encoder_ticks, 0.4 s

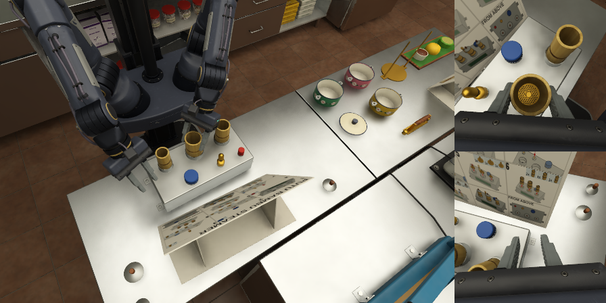R joints -49 14 -55 108 8 35 148, 496 -219 199, 47 17 -87, 34 -94 -1, 34. L joints -38 24 -9 115 6 25 142, 416 -35 151, 26 -45 -86, -87 -50 0, 55. Torso joints 507. Base. Camera 861 -230 918, -41 31 -86, 52 85 6
1489,2209,1424,3277,2139,2451,3733,34,1615,2316,1942,3351,2116,2337,3668,55,507,0,0,2048

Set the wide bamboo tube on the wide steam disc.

1489,2209,1424,3277,2140,2451,3733,34,1618,2320,1944,3351,2118,2333,3665,70,507,0,0,2048
